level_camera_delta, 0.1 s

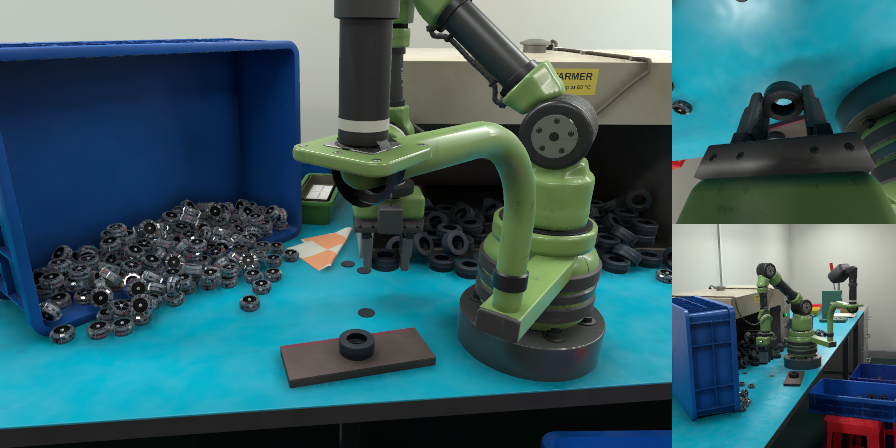R 74 321 690, 0 100 0, 100 0 1, 42. Camera 374, 0 36 93, 100 -1 0

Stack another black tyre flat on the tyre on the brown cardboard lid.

R474495437500475500491
